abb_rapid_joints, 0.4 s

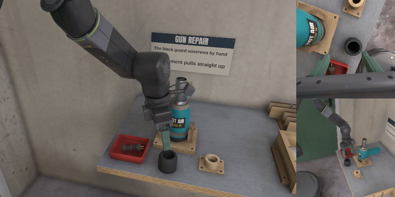R joints 40 52 80 -10 42 -126, 445 -440 102, 1 -16 -99, -100 -5 0, 76. Torso joints 471. Camera -99 -324 539, 87 -11 -49, -12 -99 1
MoveAbsJ [40.0,52.4,79.7,-10.0,41.9,-125.8], vmax, fine, tool0;
g_MoveTo 76.2;
Set_torso [471.3];

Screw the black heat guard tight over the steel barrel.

MoveAbsJ [44.8,56.1,73.9,-0.3,49.5,-137.7], vmax, fine, tool0;
